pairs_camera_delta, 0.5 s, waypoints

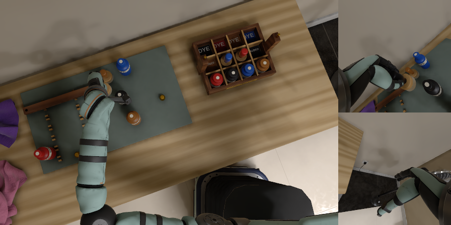R 760 21 931, 0 12 99, 31 -94 12, 81, tips 13 -10 103, 18 89 104, 3 90 105. L -212 -84 991, 0 12 99, 39 91 -11, 20, tips 13 -23 104, 17 -55 105, 3 -56 105. Base. Camera 1978, 0 -12 -99

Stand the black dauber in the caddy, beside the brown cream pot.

R: position x=+0 y=-1 z=+0 rotation rx=+0.0 ry=-0.1 rz=+0.0 | L: position x=+101 y=-61 z=-3 rotation rx=-0.2 ry=+0.1 rz=+0.6 grip=-15 thumb thumb_x=+0 thumb_y=-8 thumb_z=-2 index index_x=+0 index_y=+5 index_z=-1 middle middle_x=+0 middle_y=+2 middle_z=-1 | base forward=+0 left=+0 turn_left=+0.0
